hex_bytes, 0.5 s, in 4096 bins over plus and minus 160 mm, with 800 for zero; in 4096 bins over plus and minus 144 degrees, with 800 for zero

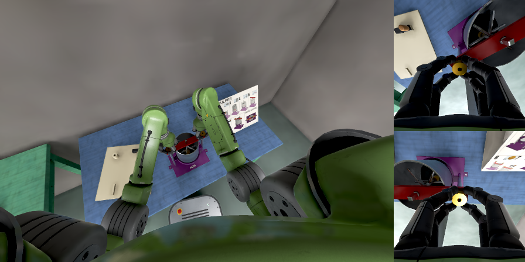R 30 628 357, 0 100 0, 87 0 50, 8, tips 19 -9 148, 18 15 147, -18 10 147, -18 -14 146. L -139 630 272, 0 100 0, 99 0 -11, 9, tips 18 11 147, 18 -14 147, -18 -8 147, -18 9 148. Base. Camera 898, 0 86 51, 100 0 0

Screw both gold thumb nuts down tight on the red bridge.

8057FD8068017FFB7EFF37FC8847BB80071A7A880073E79B8008D47B48047FE803803805B83FFF7F773C7B68008EF79B80089D79E800752794800800800
